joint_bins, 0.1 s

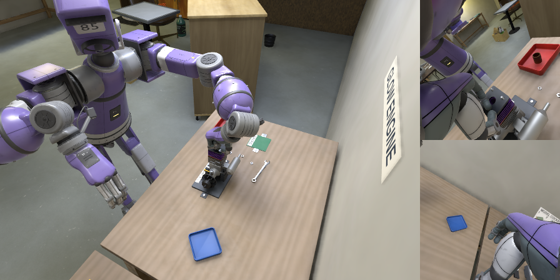R joints 123 80 -76 132 77 -83 53, 428 -273 262, 0 0 -100, 100 -1 0, 69, tips 15 5 125, 21 89 125, 4 89 126, -12 89 122. L joints 120 11 -102 52 121 -116 -146, 510 92 158, 0 0 -100, 99 -17 0, 0, tips 21 -36 107, 18 -56 109, 7 -45 63, -10 -43 55. Torso joints 441. Base. Camera 876 -425 796, -46 58 -68, 79 61 -1

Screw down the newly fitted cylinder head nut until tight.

128 128 128 128 128 128 128 184 128 128 128 128 128 128 128 128 128 128 128 128 128 128 128 128 128 128 128 4 128 128 128 128 127 128 128 128 128 128 128 128 128 128 128 128
